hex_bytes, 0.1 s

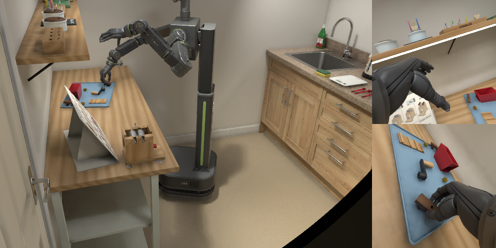R -550 889 2299, 0 100 0, -69 0 -72, 20, tips 13 22 105, 20 56 105, 5 55 106, -8 34 55, -18 33 50. L -398 473 1817, -53 79 32, 84 42 34, 81, tips 13 10 103, 18 -89 104, 3 -90 105, -11 -90 102, -24 -88 86. Base. Camera 924, 1 47 88, 100 -2 0

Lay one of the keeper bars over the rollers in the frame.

800800800800800800ECC80783A7FB8008008008007E17F6800800800800800800800800800800800800000800800800800800800800800800800800800800800800800800800
